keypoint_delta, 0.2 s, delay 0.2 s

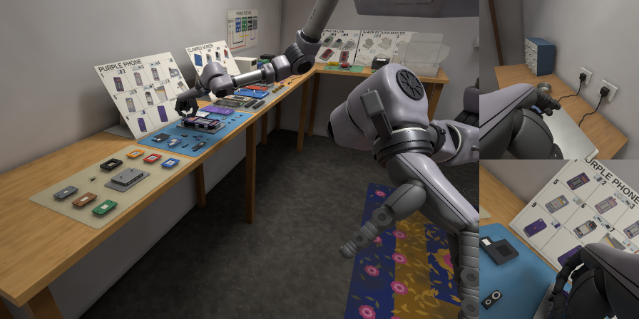R -222 406 1120, -12 99 5, -93 -13 34, 0, tips 15 38 108, 21 52 110, 5 45 67, -12 41 59, -27 39 53. L 168 252 200, -48 75 -45, -73 -5 68, 96, tips 15 12 123, 26 -105 124, 5 -106 125, -16 -106 122, -40 -102 103. Base. Camera 457, 0 48 88, 100 1 0

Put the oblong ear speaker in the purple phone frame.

R484507565517499478520503486t501503498i500496498m500500500r500500500l500500500 L500500500 B500500500
